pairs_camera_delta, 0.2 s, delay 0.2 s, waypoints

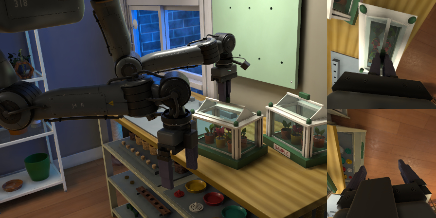R 40 153 861, 7 94 32, -59 30 -75, 94. L 233 -44 1373, 8 94 32, -75 27 -60, 13. Base. Camera 643, -7 -94 -32

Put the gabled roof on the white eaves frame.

R: position x=+0 y=+0 z=+0 | L: position x=+0 y=+0 z=+0 rotation rx=-0.1 ry=-0.9 rz=-0.2 grip=+20 | base forward=+0 left=+0 turn_left=+0.0
